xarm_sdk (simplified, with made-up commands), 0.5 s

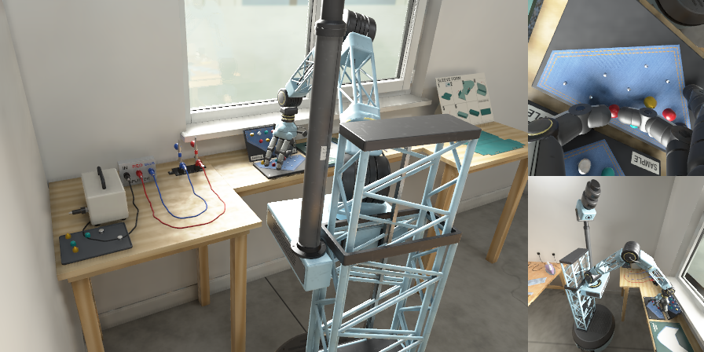R 742 -45 24, -3 5 -100, -64 77 6, 8, tips 0 -18 158, 30 98 174, 0 12 161, -30 97 175. Base. Camera -785 579 773, 84 -29 -46, -31 -95 3
arm.set_servo_cartesian([741.5, -45.0, 24.2, 176.7, 0.5, -140.3])
arm.set_gripper_position(42)
arm.move_thumb(0.0, -18.4, 157.8)
arm.move_index(30.3, 97.8, 174.3)
arm.move_middle(0.0, 12.4, 160.9)
arm.move_ring(-30.3, 97.3, 174.7)
base.move(0.0, 0.0, 0.0)

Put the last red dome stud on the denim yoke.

arm.set_servo_cartesian([737.3, -40.9, 33.2, 178.5, 0.4, -140.4])
arm.set_gripper_position(116)
arm.move_thumb(0.0, -25.7, 157.9)
arm.move_index(30.3, 106.0, 170.0)
arm.move_middle(0.0, 21.5, 160.9)
arm.move_ring(-30.3, 104.8, 171.6)
base.move(0.1, 0.0, 0.0)
